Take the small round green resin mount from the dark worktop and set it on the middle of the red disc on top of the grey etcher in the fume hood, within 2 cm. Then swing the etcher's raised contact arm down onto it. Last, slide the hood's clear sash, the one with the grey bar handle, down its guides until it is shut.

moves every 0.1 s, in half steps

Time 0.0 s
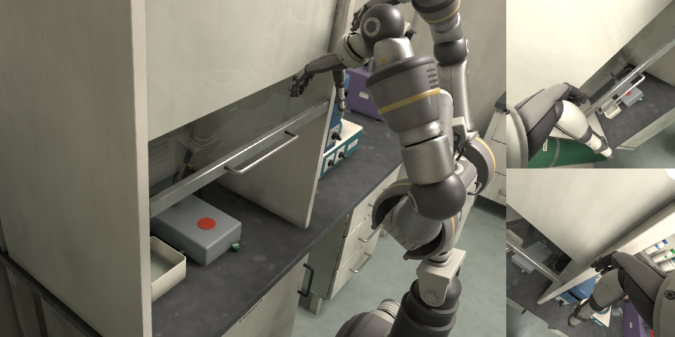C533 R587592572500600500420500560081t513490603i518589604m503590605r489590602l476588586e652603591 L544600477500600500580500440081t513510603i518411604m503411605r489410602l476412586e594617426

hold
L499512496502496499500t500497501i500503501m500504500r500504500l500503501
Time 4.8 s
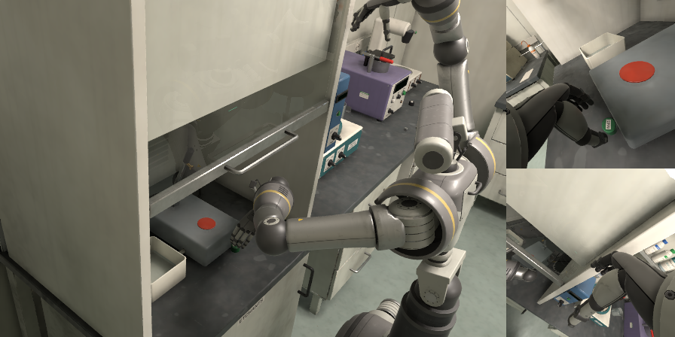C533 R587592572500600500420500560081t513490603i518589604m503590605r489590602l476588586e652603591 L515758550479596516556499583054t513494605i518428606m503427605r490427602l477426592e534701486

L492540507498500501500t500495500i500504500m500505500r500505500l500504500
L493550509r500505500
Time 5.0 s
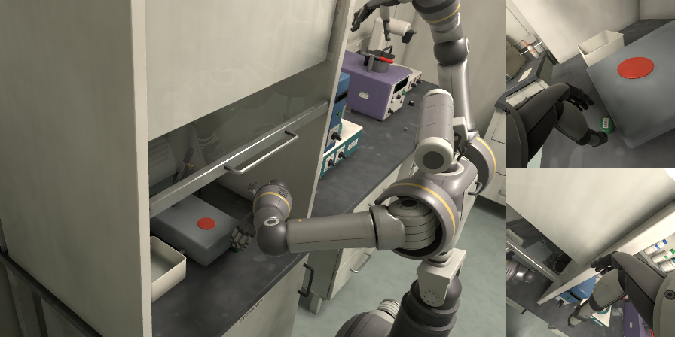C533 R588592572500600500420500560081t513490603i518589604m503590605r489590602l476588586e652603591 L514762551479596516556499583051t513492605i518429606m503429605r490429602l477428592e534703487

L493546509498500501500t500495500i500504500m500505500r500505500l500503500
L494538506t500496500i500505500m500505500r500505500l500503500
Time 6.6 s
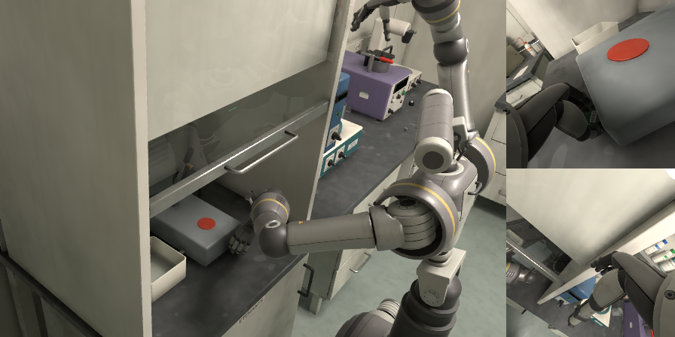C533 R588592572500600500420500560081t513490603i518589604m503590605r489590602l476588586e652603591 L513771552478596515556500583024t512481605i518444606m503444605r490450602l477448592e536707490

L503482497t502486497i499510497e492486496
L508464493501504497500
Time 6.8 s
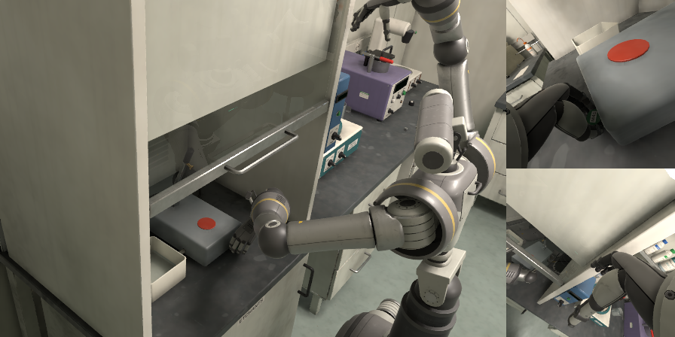C533 R587592572500600500420500560081t513490603i518589604m503590605r489590602l476588586e652603591 L513770552478597515556500583024t512481605i518444606m503445605r490451602l477450592e535706490

L509444484502512495500
L510434480501522491500
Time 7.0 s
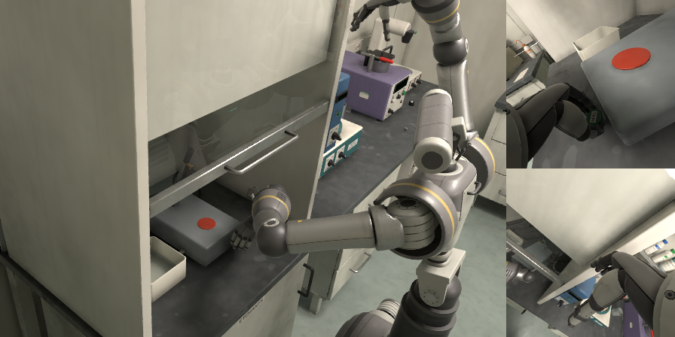C533 R587592572500600500420500560081t513490603i518589604m503590605r489590602l476588586e652603591 L514764550481597516560498580024t513481605i518444606m503445605r490451602l477450592e534703486

L504438480501528491500
L497452484502532489500t502485496
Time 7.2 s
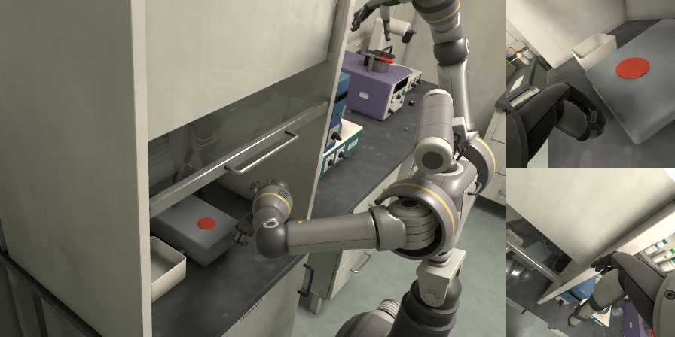C533 R588592572500600500420500560081t513490603i518589604m503590605r489590602l476588586e652603591 L515757548486597519568496574024t513481605i518444606m503445605r490451602l477450592e533699480

L488462489502534489500e492464454
L481468494501534491500e495466461
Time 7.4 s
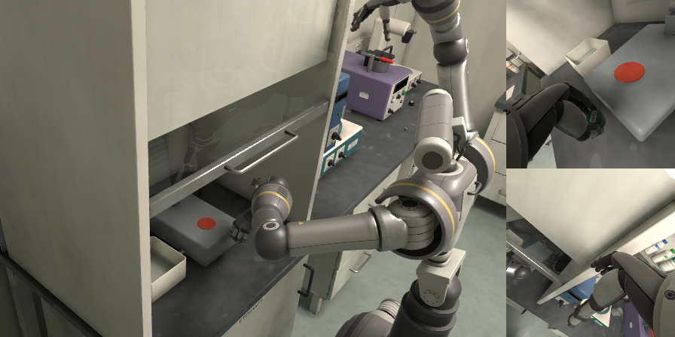C533 R587592572500600500420500560081t513490603i518589604m503590605r489590602l476588586e652603591 L514753547493597521576492564024t513480605i518444606m503445605r490451602l477450592e532695475

L475474500501534496500
L470476504501534497500
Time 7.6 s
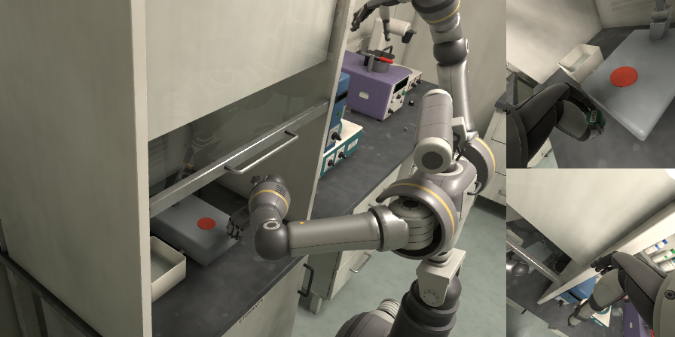C533 R588592572500600500420500560081t513490603i518589604m503590605r489590602l476588586e652603591 L512750547497598522584490554024t513480605i518444606m503445605r490451602l477450592e532692472

L461480509502536499500
L455482516503536501500
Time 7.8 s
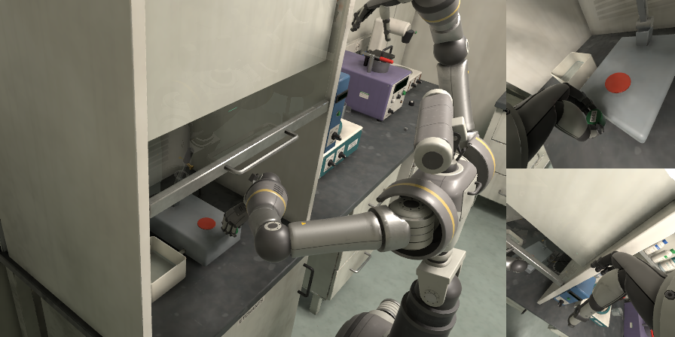C533 R588592572500600500420500560081t513490603i518589604m503590605r489590602l476588586e652603591 L508747548501597523590489542024t513480605i518444606m503445605r490451602l477450592e532691469

L448484522503534503500
L446486527504534505500
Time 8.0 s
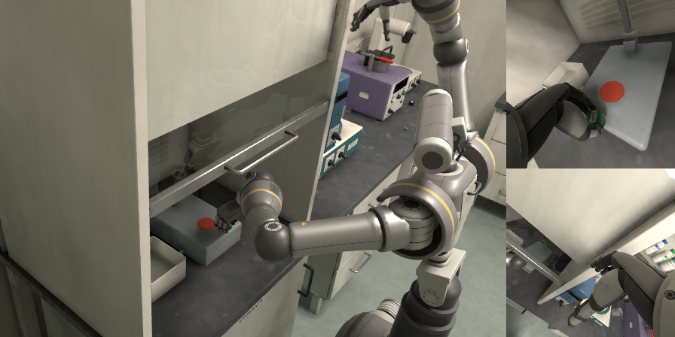C533 R587592572500600500420500560081t513490603i518589604m503590605r489590602l476588586e652603591 L502746550503597523595490530024t513480605i518444606m503445605r490451602l477450592e532690468

L445490530505534509500e499490503
L445492530506534511500t501484496i499512497m500504498e498490505
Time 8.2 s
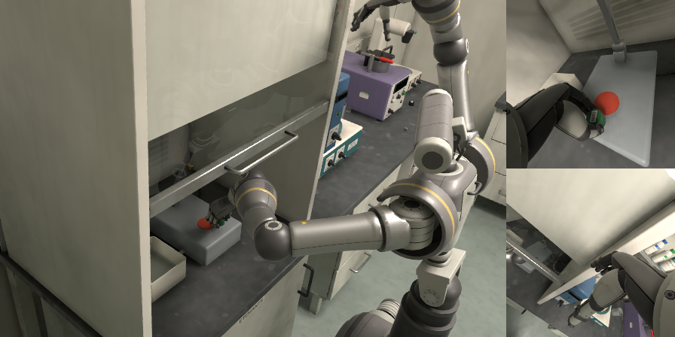C533 R587592572500600500420500560081t513490603i518589604m503590605r489590602l476588586e652603591 L496744554503597525598492517024t513480605i518444606m503445605r490451602l477450592e532689469

L451494523504530511500t501483495m500505498
L462498518503526509500
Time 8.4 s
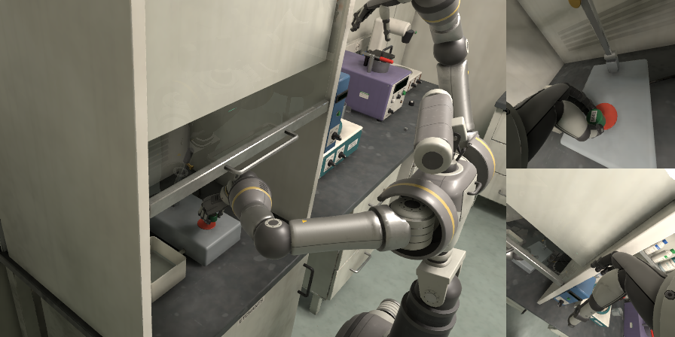C533 R587592572500600500420500560081t513490603i518589604m503590605r489590602l476588586e652603591 L491744556502597526600496505023t513480604i517444606m503445605r490451602l477450592e531688469

L474500511503520508500
L485502505501514504500t500488497i500510497m501503499
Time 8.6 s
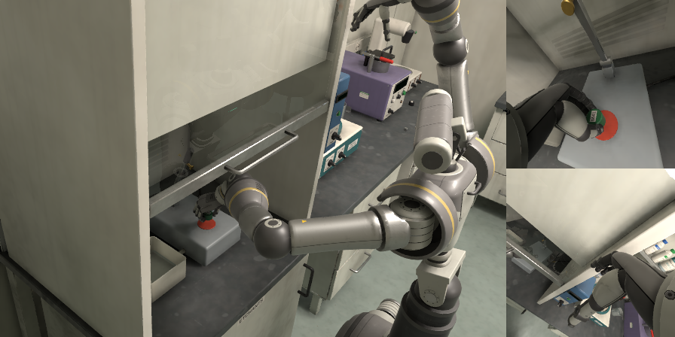C533 R587592572500600500420500560081t513490603i518589604m503590605r489590602l476588586e652603591 L488744558502596526600499497023t513480604i517443606m503445605r490451602l477450592e531689469

hold
L497500499501502502500
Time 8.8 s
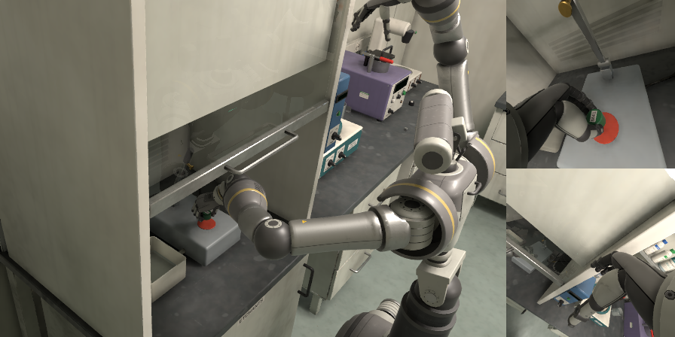C533 R588592572500600500420500560081t513490603i518589604m503590605r489590602l476588586e652603591 L487744558502596526600499494024t513480604i518444606m503445605r490451602l477450592e531689469

hold
hold
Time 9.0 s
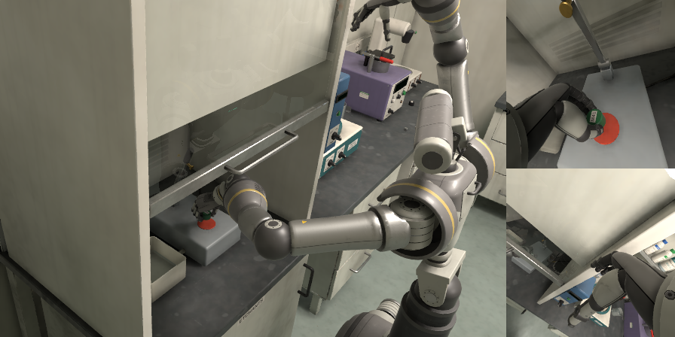C533 R587592572500600500420500560081t513490603i518589604m503590605r489590602l476588586e652603591 L487744558502596527600500494024t512481604i518444606m504445605r490451602l477450592e531689469

hold
L501510502500504500500
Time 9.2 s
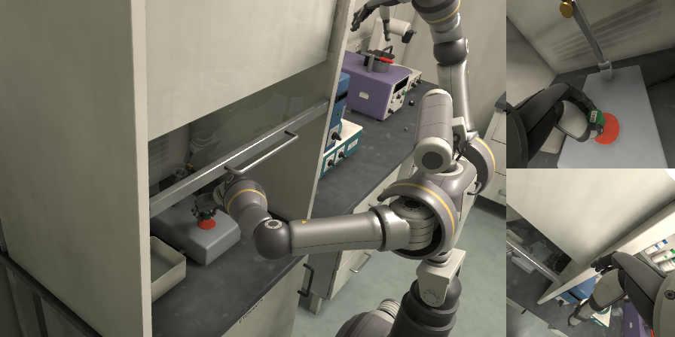C533 R588592572500600500420500560081t513490603i518589604m503590605r489590602l476588586e652603591 L487744558502596527600500493024t512481604i518444606m504445605r490451602l477450592e531689469

L501520502499508498500
L501526502499508498500
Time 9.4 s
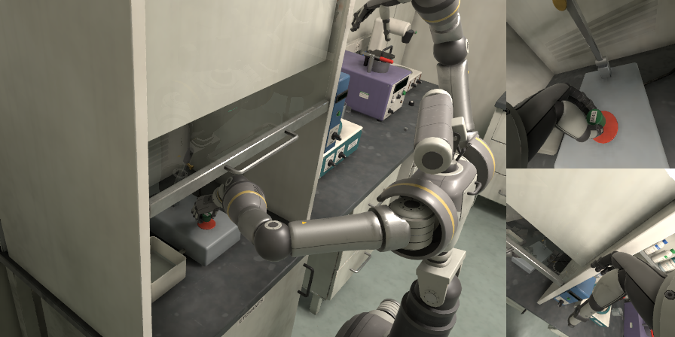C533 R587592572500600500420500560081t513490603i518589604m503590605r489590602l476588586e652603591 L487747558503596526600499490024t512481604i518444606m504445605r490451602l477450592e532690469

L501524502500508500500
L501518502501506502500
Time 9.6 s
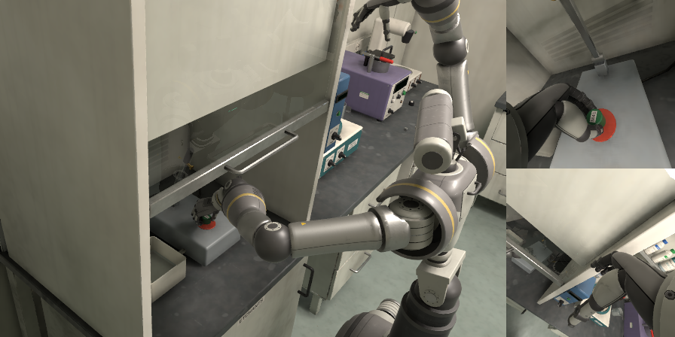C533 R587592572500600500420500560081t513490603i518589604m503590605r489590602l476588586e652603591 L487749559504596526599500487024t512481604i518444606m504445605r490451602l477450592e532691469

L500512500500504500500
Lt502488498
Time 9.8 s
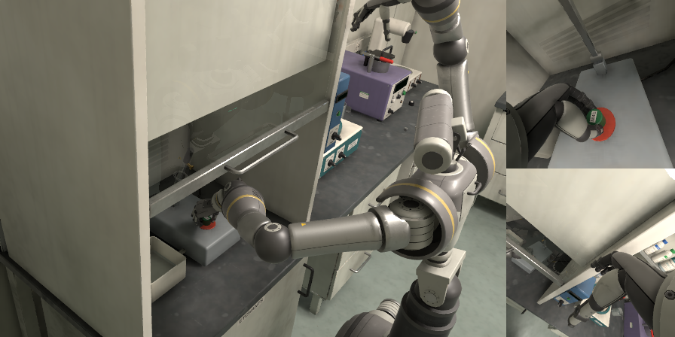C533 R588592572500600500420500560081t513490603i518589604m503590605r489590602l476588586e652603591 L487750558504596526599500486024t512481604i518444606m504445605r490451602l477450592e532691469

L500502500500502500500
hold
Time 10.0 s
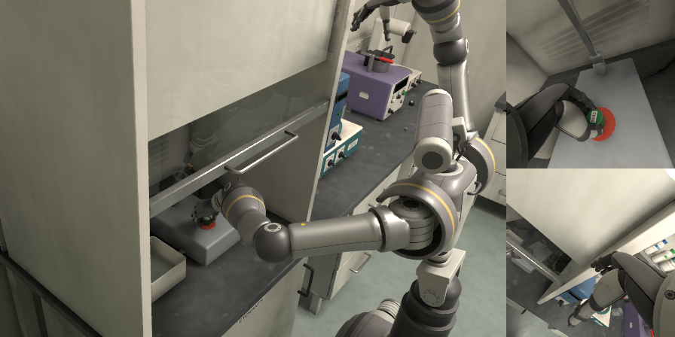C533 R588592572500600500420500560081t513490603i518589604m503590605r489590602l476588586e652603591 L487750559504596526599500485024t513481605i518444606m504445605r490451602l477450592e532691469

hold
L500502500t501490498i500507498m500502499
Lt500497500i500502500m500501500
Lt500501500i500499500m500499500
Lr500499500l500499500
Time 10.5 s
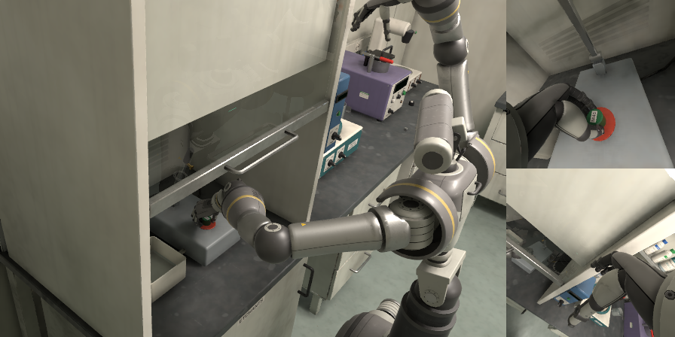C533 R588592572500600500420500560081t513490603i518589604m503590605r489590602l476588586e652603591 L487750558504596526599500485026t513482605i518443606m504444605r490451602l477450592e532691469

Lt500501500i500499500m500499500r500498500l500498500
Li500499500m500498500
Lt500503500i500497500m500497500r500496500l500496500
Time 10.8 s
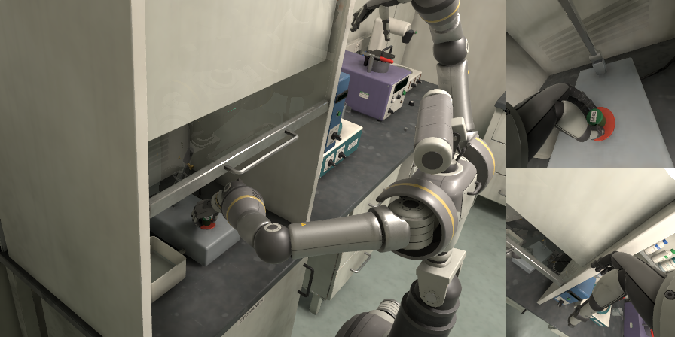C533 R587592572500600500420500560081t513490603i518589604m503590605r489590602l476588586e652603591 L487751558504596526599500485028t513483605i518442606m504443605r490449602l477448592e532692469

L500498500t500505499i500493499m500493500r500491500l500493500
L500486500t500507499i500491499m500490500r500485500l500489500
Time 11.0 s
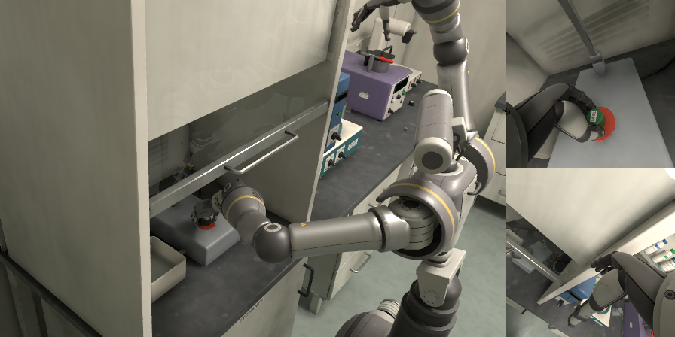C533 R588592572500600500420500560081t513490603i518589604m503590605r489590602l476588586e652603591 L487750558504596526599500485033t513485605i518439606m504441605r490446602l477445592e532692469

L500468500t500508500i500490500m500489500l500486500
L499452498498504507500t500505500r500488500l500488500
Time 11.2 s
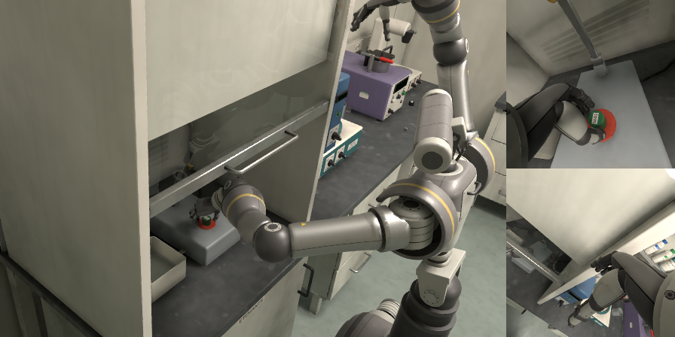C533 R587592572500600500420500560081t513490603i518589604m503590605r489590602l476588586e652603591 L487747558504596526599500485044t513490604i518433605m503433605r490436602l477437592e532690468

L499440498496508514500e500470487
L495434498497512522500l500495499e500468483
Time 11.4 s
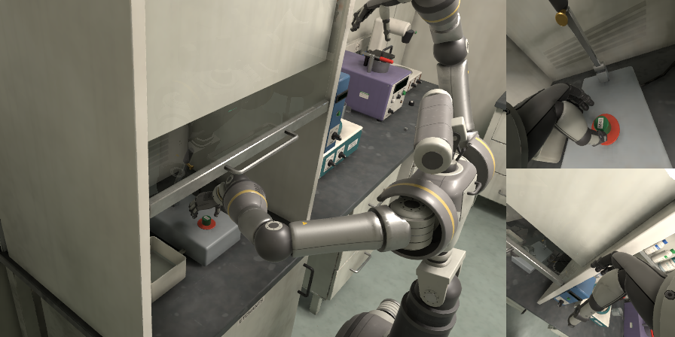C533 R587592572500600500420500560081t513490603i518589604m503590605r489590602l476588586e652603591 L487741558500597525598505482050t513492604i518430606m503430605r490430602l477430592e532687467

L492434494497516529500
L491440493496518531500
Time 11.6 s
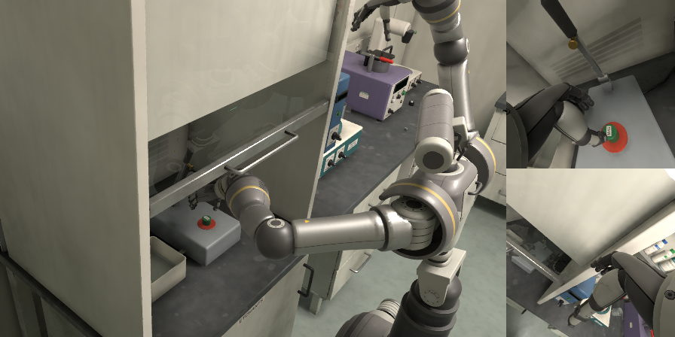C533 R588592572500600500420500560081t513490603i518589604m503590605r489590602l476588586e652603591 L486734558491597524596515477050t513492604i518430606m503430605r490429602l477428592e532685465

L489442493499516532500
L487446494500516532500
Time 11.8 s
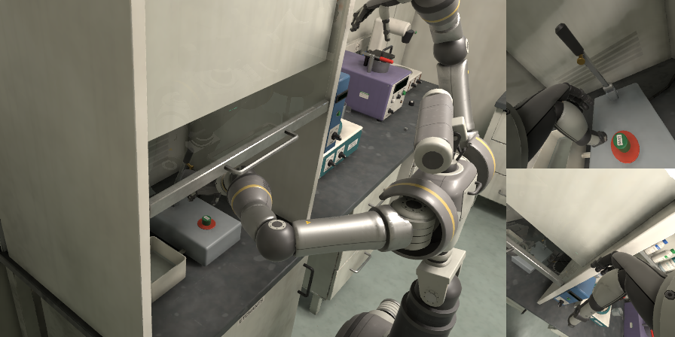C533 R587592572500600500420500560081t513490603i518589604m503590605r489590602l476588586e652603592 L484727557481595524592526471050t513492604i518430606m503430605r490429602l477427591e532683462

L487448494501516534500
L483450495501516534500
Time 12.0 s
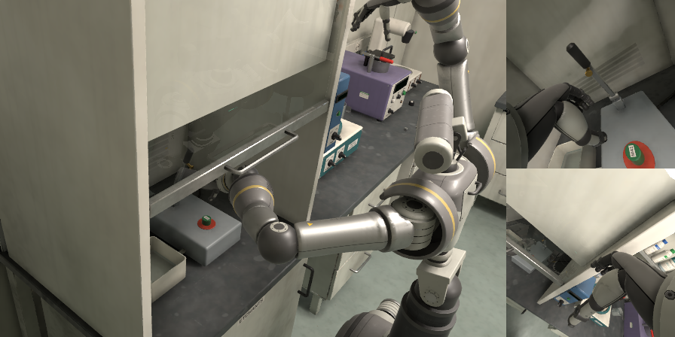C533 R588592572500600500420500560081t513490603i518589604m503590605r489590602l476588586e652603591 L482721556471592526586537465050t513492604i518429606m503430605r490429602l477427591e533683459

L478450499503516533500
L470448506506514534500e502492489
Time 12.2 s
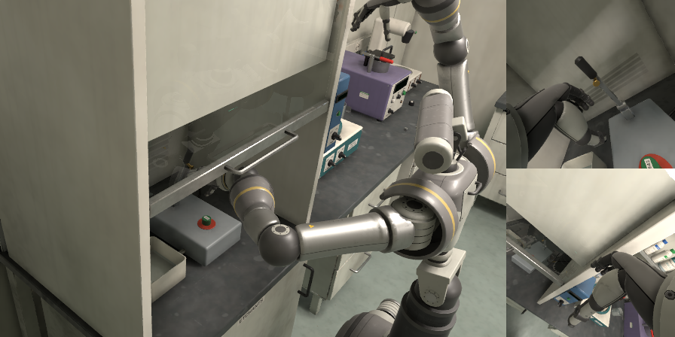C533 R587592572500600500420500560081t513490603i518589604m503590605r489590602l476588586e652603591 L480716556461587529578548460050t513492604i518429606m503430605r490429602l477427591e534682457

L463446511507514533500
L452444521508512529500
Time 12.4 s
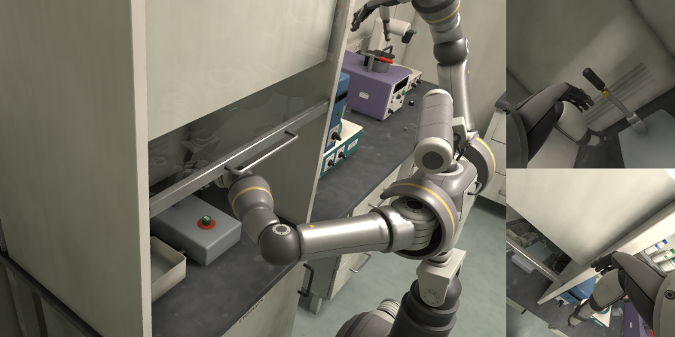C533 R588592572500600500420500560081t513490603i518589604m503590605r489590602l476588586e652603591 L476709557452581533569559458050t513492604i518429606m503430605r490429602l477427591e534681456

L449448529508510523500
L463458534
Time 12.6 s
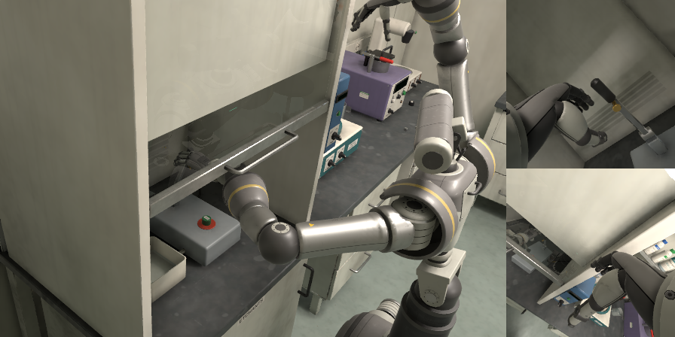C533 R588592572500600500420500560081t513490603i518589604m503590605r489590602l476588586e652603591 L470703561446576537562565457050t513492604i518429606m503430605r490429602l477427591e533681459

L483470538501502504500
L507482538
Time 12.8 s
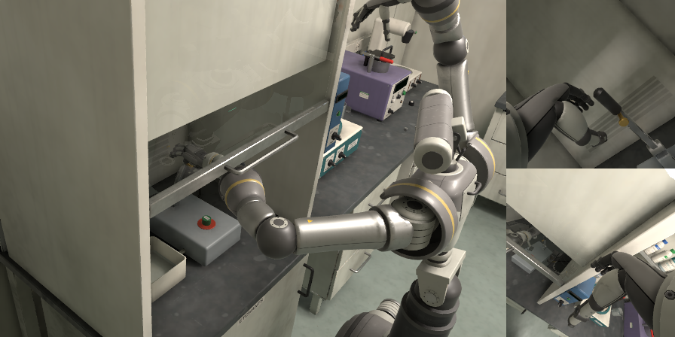C533 R587592572500600500420500560081t513490603i518589604m503590605r489590602l476588586e652603591 L467700565445575538561567457050t513492604i518429606m503430605r490429602l477427591e532681463

L524496534e495496523
L534504520e499498509
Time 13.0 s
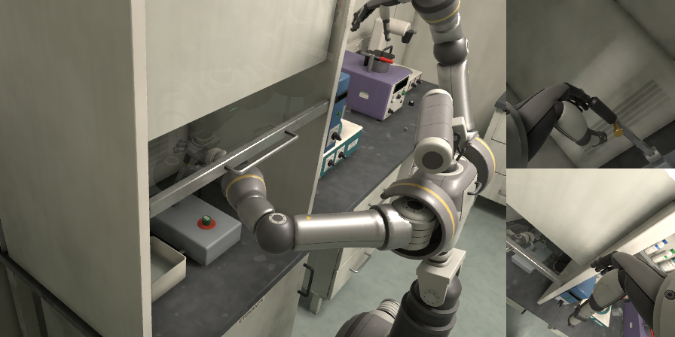C533 R588592572500600500420500560081t513490603i518589604m503590605r489590602l476588586e652603591 L470699568445574538561567457050t513492604i518429606m503430605r490429602l477427591e531680466

L537510502e502504493
L541516484e506508475
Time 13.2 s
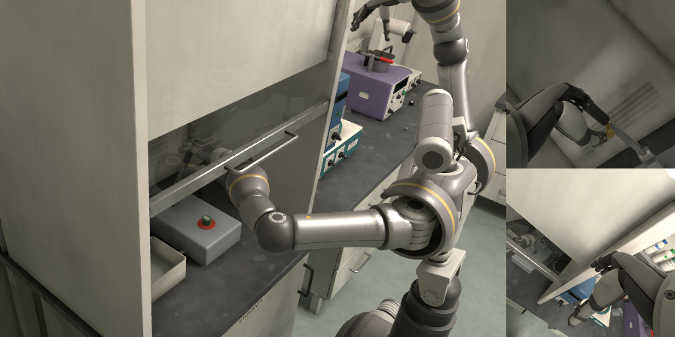C533 R587592572500600500420500560081t513490603i518589604m503590605r489590602l476588586e652603591 L474700569445574538561567457052t513492604i518426605m503430605r490429602l477427591e532680465

L546526469i499504500e510512461
L558538459500502500500i499508500e514516449
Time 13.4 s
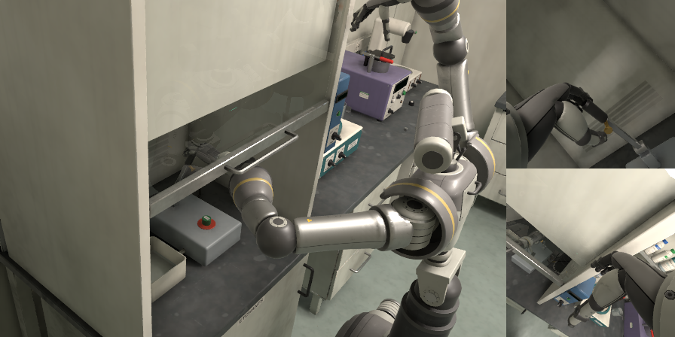C533 R587592572500600500420500560081t513490603i518589604m503590605r489590602l476588586e652603591 L478702566445574538561567457055t513492604i518423605m503427606r490429602l477427591e532681461

L566550452499504498500i499510500e518520441
L564560452499506498500i499511500m501505499e520522442
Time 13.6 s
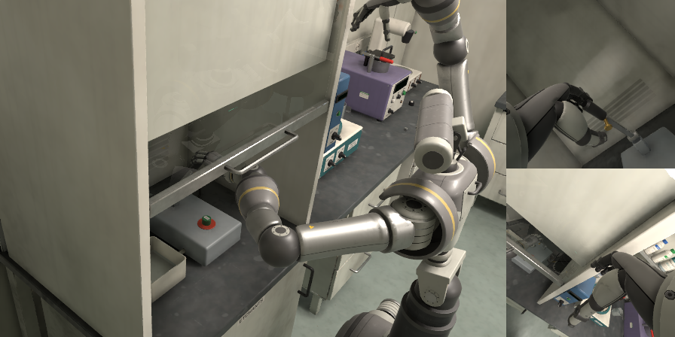C533 R587592572500600500420500560081t513490603i518589604m503590605r489590602l476588586e652603592 L485706561445574539560567457056t513492604i518423605m503425606r490429602l477427591e534683455

L560568454i499512500e521524450
L556578459499504498500i499513500m501507499e519526457
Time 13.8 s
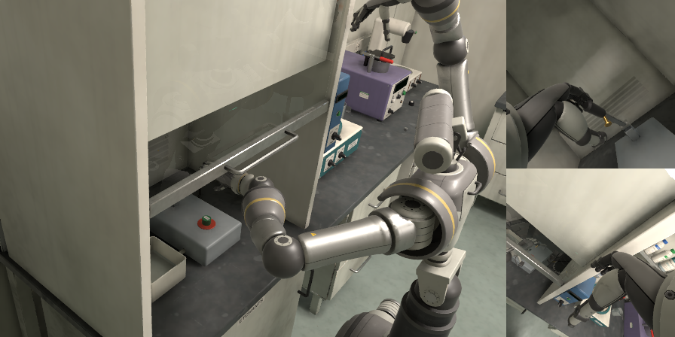C533 R587592572500600500420500560081t513490603i518589604m503590605r489590602l476588586e652603591 L491713557446574540559567456055t513492604i518423605m503426605r490429602l477427591e536686450

L549584464497504497500i499514499e518526466
L542590468497506497500i499514499m501507499e517528475
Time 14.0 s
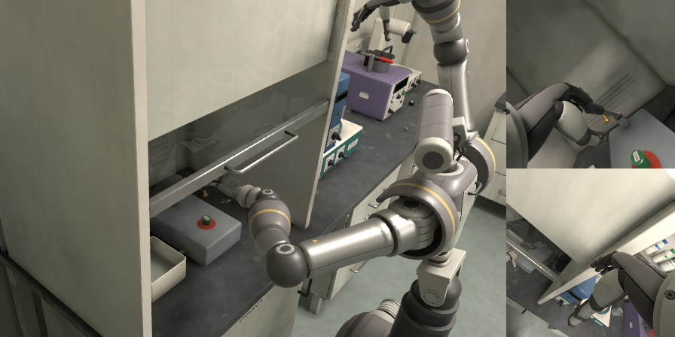C533 R587592572500600500420500560081t513490603i518589604m503590605r489590602l476588586e652603591 L496720553447574541559567455054t513492604i518425605m503428605r490429602l477427591e538688447

L535594473i499514499e513530483
L527592480499504496500i499514500m501506500
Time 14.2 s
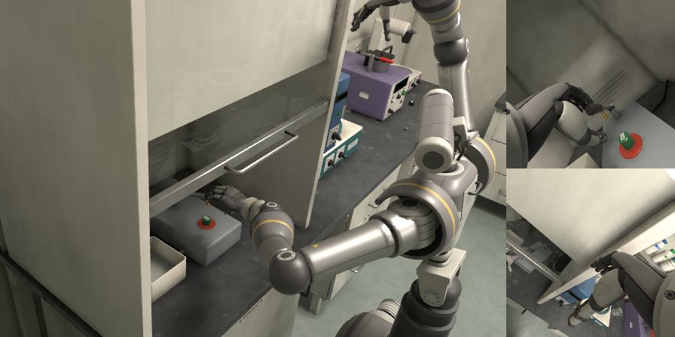C533 R588592572500600500420500560081t513490603i518589604m503590605r489590602l476588586e652603592 L499729550447574541558567454052t513492604i518427605m503428605r490429602l477427591e540691445

L519582487
L512562492m502506500
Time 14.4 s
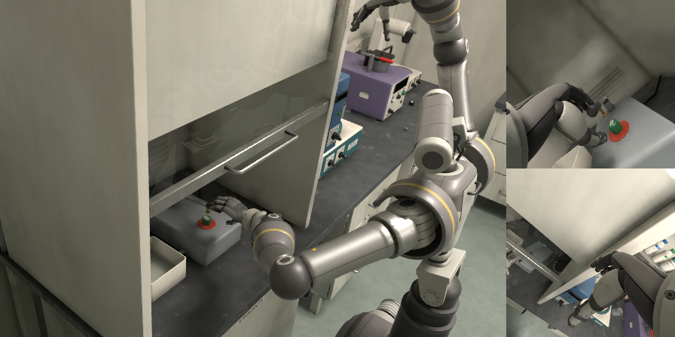C533 R587592572500600500420500560081t513490603i518589604m503590605r489590602l476588586e652603592 L501737549448574542558567454051t513492604i518429605m503429605r490429602l477427591e540695444

L509544495497502499500
L505534496
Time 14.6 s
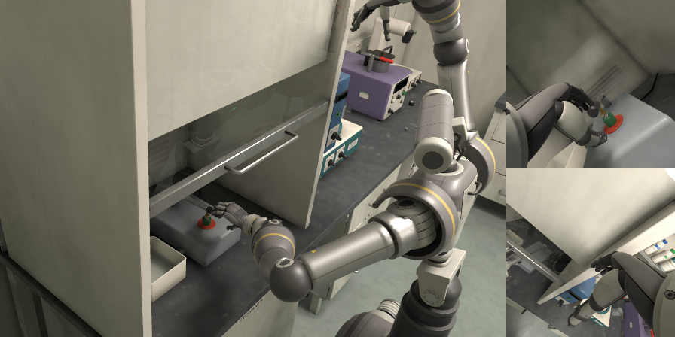C533 R588592572500600500420500560081t513490603i518589604m503590605r489590602l476588586e652603591 L501741548448574542558567454050t513492604i518430605m503429606r490429602l477427591e541696445

L505528496
L503522497497502497500
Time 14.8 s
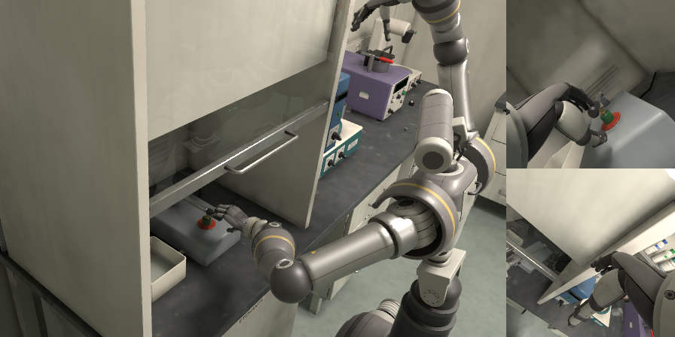C533 R588592572500600500420500560081t513490603i518589604m503590605r489590602l476588586e652603591 L502743548448574542558567453050t513492604i518431605m504429606r490429602l477427591e541697445

Lm501505499
L502514499
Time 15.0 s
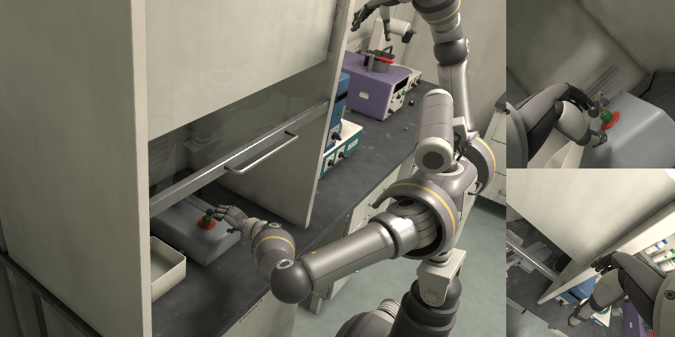C533 R588592572500600500420500560081t513490603i518589604m503590605r489590602l476588586e652603591 L502743548448574542557567453050t513492604i518431605m504429605r490429602l477427591e541697445

Li499509499
L503512497t500498500i499505500m500503499r500502500l500503500
L509502490499500498500t500494500i500501500m500501500r500505500l500506500
